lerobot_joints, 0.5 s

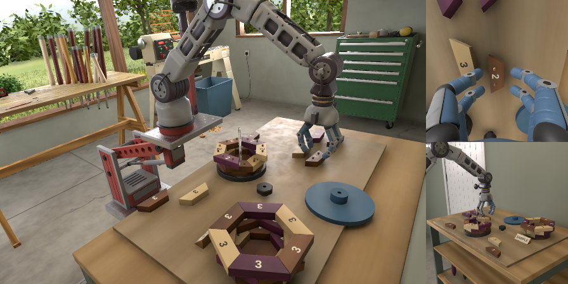R joints -3 41 86 0 53 8, 922 31 60, -1 0 -100, 100 -10 -1, 47, tips 18 -32 146, 18 32 146, -18 32 146, -18 -31 146. Torso joints 382. Base. Camera 1175 -736 472, -61 67 -43, 76 64 -8
{"j1.pos": -2.8, "j2.pos": 41.0, "j3.pos": 86.0, "j4.pos": 0.0, "j5.pos": 53.4, "j6.pos": 8.4, "grip.pos": 38, "thumb_x.pos": 18.1, "thumb_y.pos": -31.6, "thumb_z.pos": 146.1, "index_x.pos": 18.4, "index_y.pos": 31.9, "index_z.pos": 146.3, "middle_x.pos": -18.4, "middle_y.pos": 32.1, "middle_z.pos": 146.5, "ring_x.pos": -18.4, "ring_y.pos": -31.5, "ring_z.pos": 146.1, "t1.pos": 382.1, "forward.pos": 0.0, "left.pos": 0.0, "turn_left.pos": 0.0}

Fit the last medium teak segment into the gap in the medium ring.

{"j1.pos": -2.7, "j2.pos": 42.9, "j3.pos": 87.1, "j4.pos": 0.1, "j5.pos": 50.4, "j6.pos": 8.4, "grip.pos": 24, "thumb_x.pos": 18.1, "thumb_y.pos": -21.2, "thumb_z.pos": 146.1, "index_x.pos": 18.4, "index_y.pos": 23.8, "index_z.pos": 146.3, "middle_x.pos": -18.4, "middle_y.pos": 25.4, "middle_z.pos": 146.5, "ring_x.pos": -18.4, "ring_y.pos": -25.2, "ring_z.pos": 146.1, "t1.pos": 382.1, "forward.pos": 0.0, "left.pos": 0.2, "turn_left.pos": 0.0}
